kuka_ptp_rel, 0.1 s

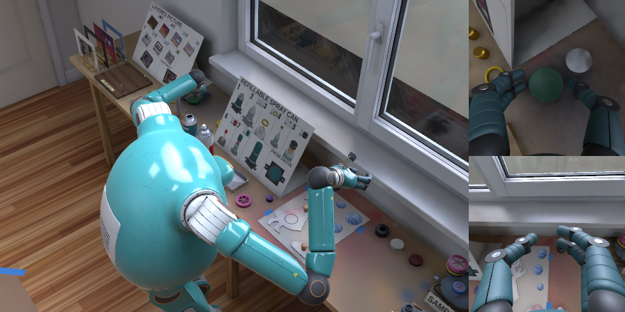R joints 50 48 -15 128 38 -81 125, 553 -166 307, 81 29 -51, 34 -94 0, 30, tips 0 -24 146, 12 23 146, -12 23 147. L joints 7 59 18 72 27 -71 142, 337 785 24, 12 55 -83, 94 -33 -9, 66, tips 0 42 146, 12 -42 147, -12 -41 147. Torso joints 465. Base. Camera -293 -1191 1562, 28 68 -68, 92 -39 -1

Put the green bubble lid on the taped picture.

R: GRIP(30.5)
L: GRIP(60.5)
